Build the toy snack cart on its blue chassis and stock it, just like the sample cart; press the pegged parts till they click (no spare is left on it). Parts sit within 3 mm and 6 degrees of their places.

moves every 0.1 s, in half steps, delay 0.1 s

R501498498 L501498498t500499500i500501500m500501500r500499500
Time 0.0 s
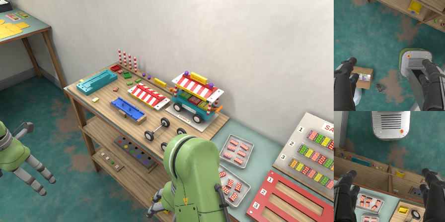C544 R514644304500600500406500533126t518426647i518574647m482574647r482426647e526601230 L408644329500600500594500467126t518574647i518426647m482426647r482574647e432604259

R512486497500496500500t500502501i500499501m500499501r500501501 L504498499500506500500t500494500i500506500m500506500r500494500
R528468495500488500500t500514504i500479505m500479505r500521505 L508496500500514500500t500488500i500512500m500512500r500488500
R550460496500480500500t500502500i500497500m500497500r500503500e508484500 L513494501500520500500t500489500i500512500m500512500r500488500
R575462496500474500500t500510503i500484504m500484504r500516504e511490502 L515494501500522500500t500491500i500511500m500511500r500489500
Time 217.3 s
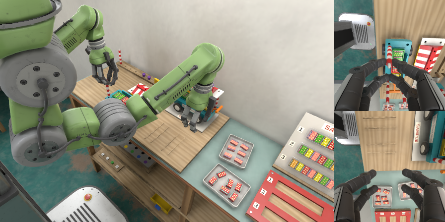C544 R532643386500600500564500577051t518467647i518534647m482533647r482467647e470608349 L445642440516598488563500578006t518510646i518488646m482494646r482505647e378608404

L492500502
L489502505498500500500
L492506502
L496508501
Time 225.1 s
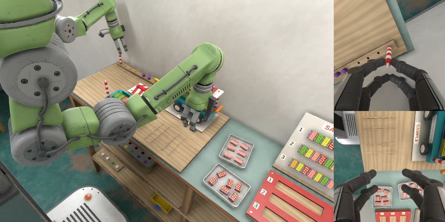C544 R532643387500600500564500576051t518467647i518534647m482533647r482467647e470607349 L443658537520598507465500594007t518509647i518486647m482495646r482507646e399597462

L499498496
hold
hold
hold
L500478498
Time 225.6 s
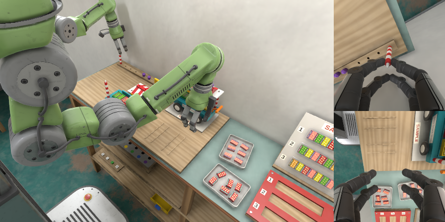C544 R532643387500600500564500576051t518467647i518534647m482533647r482467647e470607349 L443658537520598507465500594007t518509647i518486647m482495646r482507646e399597462

L501458494
L502448475
L505448452
L511454423t500491496i500513495m500510495r500490496
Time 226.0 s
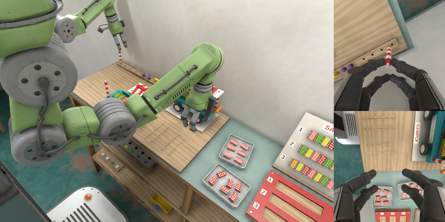C544 R532643387500600500564500576051t518467647i518534647m482533647r482467647e470607349 L443650534520598507465500594007t518509647i518486647m482495646r482507646e399596460

L514460402t500490496i500515494m500512494r500488495
L515468392t500489495i500517493m500513493r500487494
L517474389t500488494i500518492m500515492r500485492
L517478389
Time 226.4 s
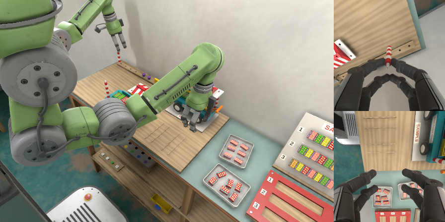C544 R532643386500600500564500576051t518467647i518534647m482533647r482467647e470607349 L446642517520598508465499594007t518508647i518486647m482495646r482507646e397601446

L517482389r500486493
L517486389
L516488387
L516490387496500501500
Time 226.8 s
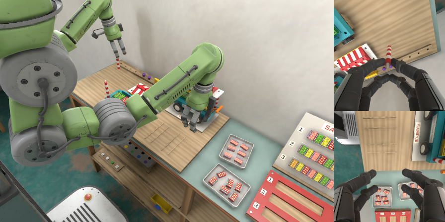C544 R532643387500600500564500576051t518467647i518534647m482533647r482467647e470607349 L449638493520598508465499594006t518508647i518486646m482496646r482506646e393604430

L516494387
L517502389
L515510398
L511522423
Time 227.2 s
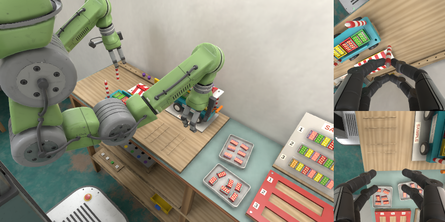C544 R532643386500600500564500576051t518467647i518534647m482533647r482467647e470607349 L452636469519598508465499594006t518508647i518486646m482496646r482506646e388605415

L505530452
L502524475t500490496i500515494m500512494r500488495
Lt500494497i500510496m500507496r500493497
Lt500495498i500509497m500506498r500495498
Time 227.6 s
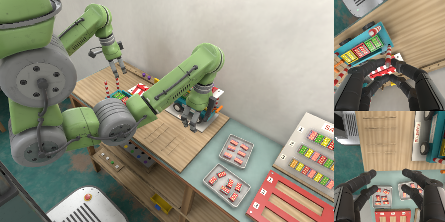C544 R532643386500600500564500576051t518467647i518534647m482533647r482467647e470607349 L454641457519598507465500594006t518508647i518486646m482496646r482506646e384608409

hold
hold
hold
L496500499
hold
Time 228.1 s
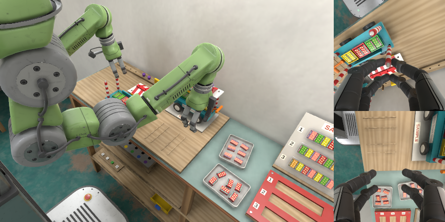C544 R532643386500600500564500576051t518467647i518534647m482533647r482467647e470607349 L454642457519598507465501594007t518509647i518486647m482495646r482507646e384608409

L498500500
hold
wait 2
L498500499
L496502501498500499500
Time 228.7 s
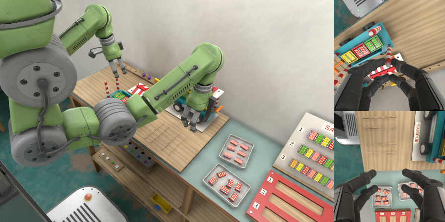C544 R532643386500600500564500576051t518467647i518534647m482533647r482467647e470607349 L454642457519598507465501594007t518509647i518486647m482495646r482507646e384608409

L498506500
L498508500
L498510499
L498508499
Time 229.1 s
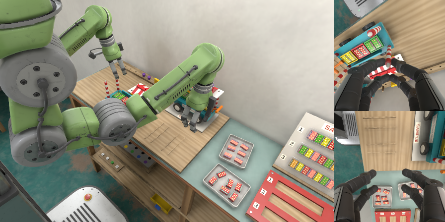C544 R532643386500600500564500576051t518467647i518534647m482533647r482467647e470607349 L454643457520598505465502594007t518509647i518486647m482495646r482507646e384608409

L498508499
L498508499
hold
hold
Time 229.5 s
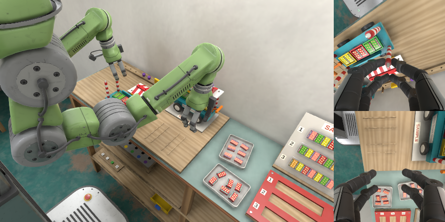C544 R532643386500600500564500576051t518467647i518534647m482533647r482467647e470607349 L454645457520598506465502594007t518509647i518486647m482495646r482507646e384610409

hold
Lt500497499i500504499m500503499r500497499
Lt499500500i500501500m500501500r500499500
Lt500501500i500499500m500499500r500501500
Lt500502500i500498500m500498500r500502500
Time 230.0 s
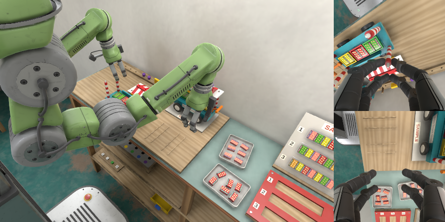C544 R532643386500600500564500576051t518467647i518534647m482533647r482467647e470607349 L454645457520598506465502594008t518510647i518485647m482495647r482508646e384610409

Lt500502500i500498500m500498500r500502500
Lt500503500i500497500m500497500r500503500
Lt500507500i500493500m500489500r500508500
Lt500506499i500495500
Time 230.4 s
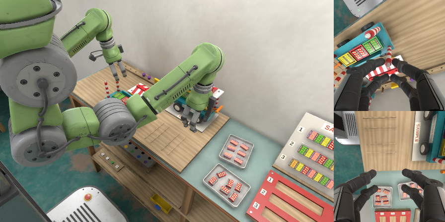C544 R532643386500600500564500576051t518467647i518534647m482533647r482467647e470607349 L454645457520598506465502594013t518512648i518483647m482492647r482510646e384610409

Li500498500r500506500
Li500502499
Li500504499
Lr500501500
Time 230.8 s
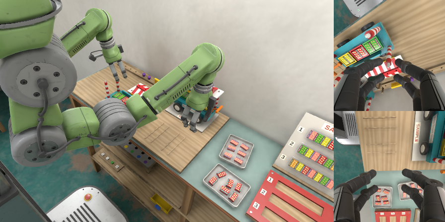C544 R532643386500600500564500576051t518467647i518534647m482533647r482467647e470607349 L454645457520598506465502594023t518518647i518479647m482483647r482517646e384610409

Li500502500
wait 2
R498494499 L498494500
R498480499 L498482500e507502504
R498476499e500482502 L498478499e507502504
R498484500e500490502 L500484498e503498503
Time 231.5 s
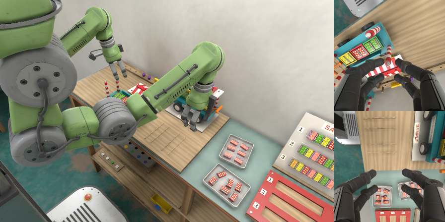C544 R532642386500600500564500577051t518467647i518534647m482533647r482467647e470606349 L454644457520598505465502594020t518518647i518482646m482482647r482518646e384610410

R498494500e500496502 L500494498e502496500
R500494498e500496500 L498496499e500496500
R498494499e500496500 L498494499e500496500
R498494499e500496500 L498494499e500496500
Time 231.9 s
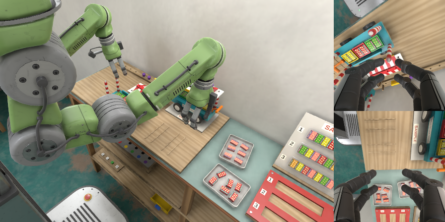C544 R532640386500600500564500577051t518467647i518534647m482533647r482467647e470604349 L454642457520598506465502594020t518518647i518482646m482482647r482518646e385609410

R498494499e500496500 L498494500e500496500
R498494499e500496500 L498494500e500496500
R498494500e500496500 Le500496500
R498494500e500496502 L498494499e500496500
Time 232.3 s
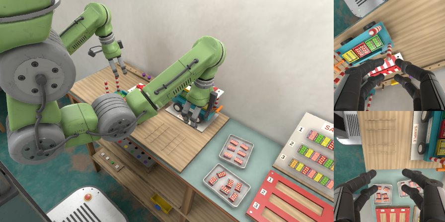C544 R532639386500600500564500576051t518467647i518534647m482533647r482467647e470603349 L454641457520598506465502594020t518518647i518482646m482482647r482518646e385608410

R498492499e500496500 L498494499e500496500
R498492499e500496500 L498494499e500496500
Re500496500 Le500496500
R500496498e500496500 L498496499e500496500
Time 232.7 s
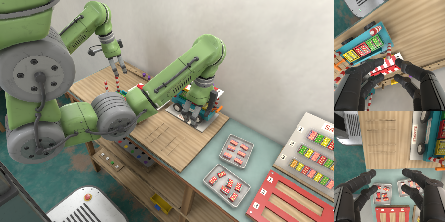C544 R532638386500600500564500577051t518467647i518534647m482533647r482467647e470602349 L454640457520598506465502594020t518518647i518482646m482482647r482518646e385607410

R500496498e500496500 L498494499e500496500
R498494500e500496500 L498494500e500496500
R496494501e500496500 L498494500e500496500
R498492499e500496500 L498494499e500496500
